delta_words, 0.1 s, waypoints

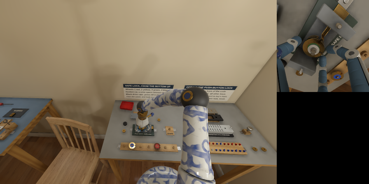R 27 758 470, 0 100 0, 7 0 -100, 46, tips 0 -58 147, 14 9 146, -16 8 146. Base. Camera 805, 0 64 77, 100 0 0

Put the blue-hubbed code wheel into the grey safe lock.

R down 1 tipaway 0 open 4t500500500i504502501m498502501 B500500500
